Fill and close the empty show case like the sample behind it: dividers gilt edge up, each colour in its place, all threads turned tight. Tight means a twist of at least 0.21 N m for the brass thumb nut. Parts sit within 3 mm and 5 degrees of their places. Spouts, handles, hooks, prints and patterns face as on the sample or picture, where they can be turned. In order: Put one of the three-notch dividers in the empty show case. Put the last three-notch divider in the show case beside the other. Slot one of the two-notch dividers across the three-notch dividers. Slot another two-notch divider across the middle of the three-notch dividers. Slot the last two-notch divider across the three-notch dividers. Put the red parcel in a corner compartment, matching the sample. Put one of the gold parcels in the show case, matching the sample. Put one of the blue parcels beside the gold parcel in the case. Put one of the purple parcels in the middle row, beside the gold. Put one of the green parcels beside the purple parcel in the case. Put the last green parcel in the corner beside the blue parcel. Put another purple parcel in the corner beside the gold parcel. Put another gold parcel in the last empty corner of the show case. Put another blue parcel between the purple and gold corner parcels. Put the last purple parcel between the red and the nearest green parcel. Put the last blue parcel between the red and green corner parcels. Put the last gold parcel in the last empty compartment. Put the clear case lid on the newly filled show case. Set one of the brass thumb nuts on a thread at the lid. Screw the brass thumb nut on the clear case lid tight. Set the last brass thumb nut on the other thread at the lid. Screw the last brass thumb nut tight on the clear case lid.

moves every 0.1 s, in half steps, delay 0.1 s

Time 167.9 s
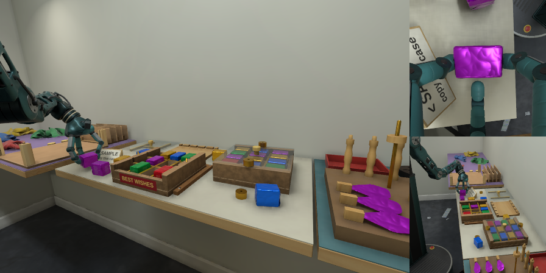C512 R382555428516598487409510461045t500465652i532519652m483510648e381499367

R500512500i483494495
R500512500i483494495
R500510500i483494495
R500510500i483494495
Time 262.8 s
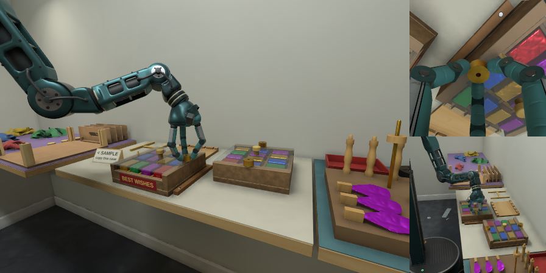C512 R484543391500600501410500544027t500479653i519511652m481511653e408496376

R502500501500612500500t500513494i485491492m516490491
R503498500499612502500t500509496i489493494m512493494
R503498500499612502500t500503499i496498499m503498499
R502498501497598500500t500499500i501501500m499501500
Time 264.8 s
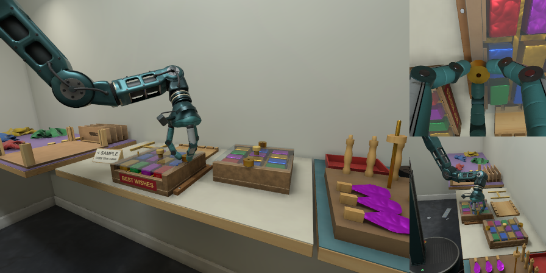C512 R484543391500600500472500596024t500481652i518511652m482510652e420488382

R502498501500520500500t500498501i502501500m498501501
R502500501500436500500t500498500i503501500m497502500
R499500502500394500500t500497500i502501499m497502500
R497498500500388500500t500495500i504502500m496502500
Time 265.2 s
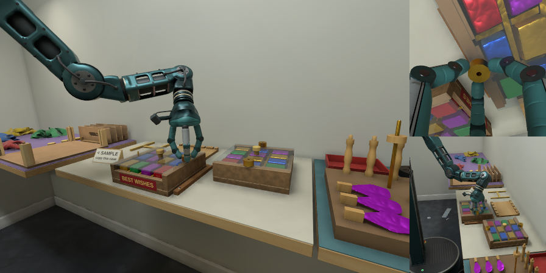C512 R484543391500600500468500595030t500478653i522512653m480511653e416491381

R498500499501388498500t500496500i503502500
R500502497501390498500t500505499i497498500m504498499
R501500498500390500500m506497499
R500500500498396499500t500507499i495497499
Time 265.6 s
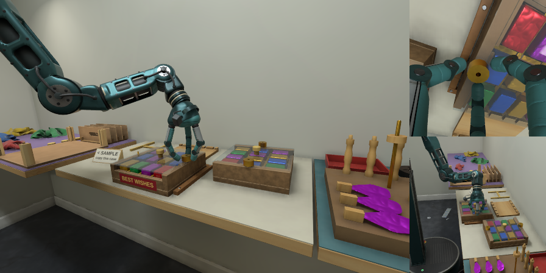C512 R484543391499600501408499540032t500477653i523513653m479512653e407497374

R501500498500434497500t500501500i495497500m505497500
R500500497t500503499i496498498m504498498
Rt500507497i490494496m510494495
Rt500511495i485492492m515491492
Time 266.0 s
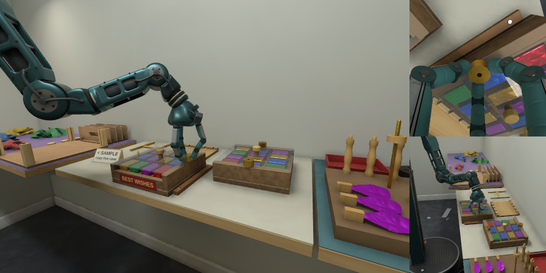C512 R484543391500600500400500502025t500481652i519511653m481511653e404498372

Rt500509496i489493494m512493494
hold
R498500499500524500500t500507497
R498500499500568500500
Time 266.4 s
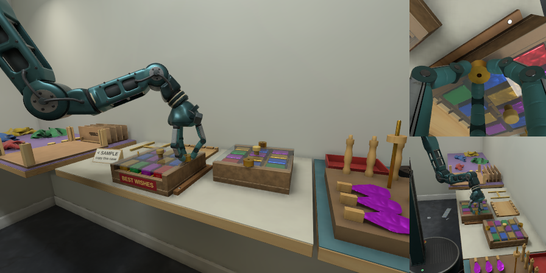C512 R484543391500600501400500509024t500482652i519511652m482511653e405498372

R498500499500600503500
R500500500499610502500t500509496i489494495m513493494
R499500502500612500500t500510496i487493494m514492493
R499498502500612500500t500511495i485492493m516491492
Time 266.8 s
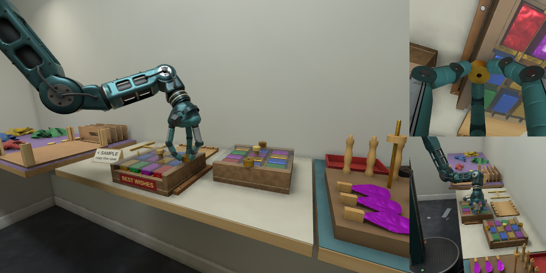C512 R484543391500600501444499583024t500482652i519511652m482510652e412494378

R500500503500612500500t500506498i492496497m508495497
R500500503499612502500t500499500i499500500m500500501
R500498503499560502500i501500500m499501500
R502500501500472500500t500498500i501501500m498501500
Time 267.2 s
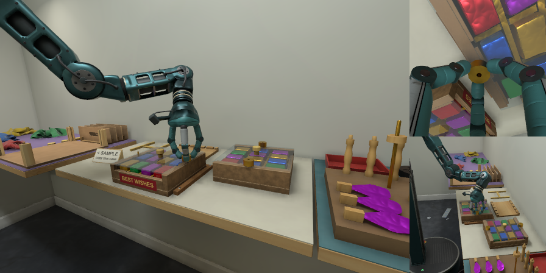C512 R484543390500600500500500600027t500480652i520512653m481511653e423486383

R500500503502410501500t500498499i501501499m498501499
R499500502500390500500t500498500i502501500m497502500
R500500500501388498500t500498500i502501500
R498500499501390498500m498501500
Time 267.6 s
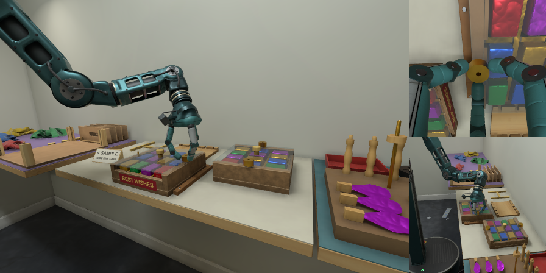C512 R484543391500600501425499566032t500477652i522513652m478512653e412494378

R501500498500390500500t500504500i496498500m505497500
R500500497500388500500m505497500
R501500498500438497500t500505500
R498500499500526497500t500501500i499499500m502499499
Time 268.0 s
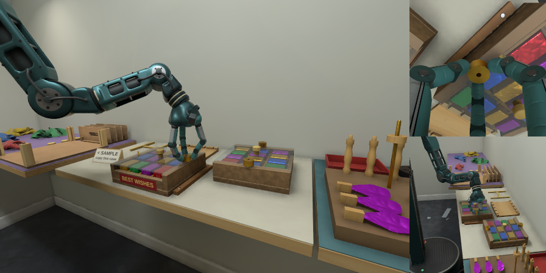C512 R484543391500600501401500513027t500480653i520512653m481511653e405498373

R497500500500590500500t500504498i493496497m509495496
R500502500500612500500t500510495i487493493m515491492
R501500498499614502500t500514493i484491491m517490490
R500498500499612502500i485491492m516491491
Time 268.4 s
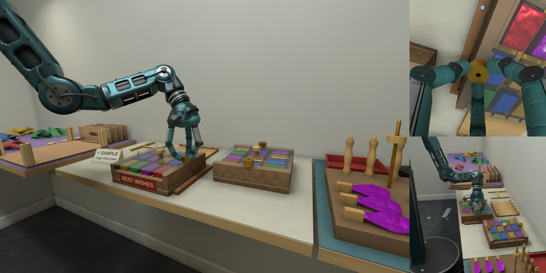C512 R484543391500600501444499583023t500481652i518510652m483510652e412494378

R502498501500612500500t500506498i493496497m508495497
R502498501500610500500t500499500i500500501m500500501
Rt500499500i501501500m499501500
R502500501500474500500t500498500i502501500m498501500
